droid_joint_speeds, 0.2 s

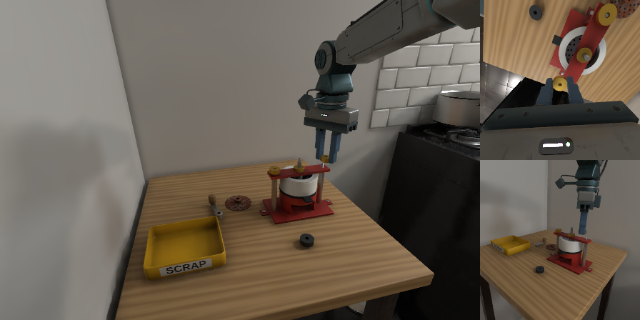R joints 44 38 43 82 -27 71 -116, 601 -163 159, -1 0 -100, 88 47 -1, 25. Torso joints 453. Camera 93 159 407, 90 -18 -41, -22 -98 -4

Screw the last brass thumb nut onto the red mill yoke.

[0.03, 0.30, 0.29, -0.36, -0.30, 0.22, -1.55, 0.84, 0.000]
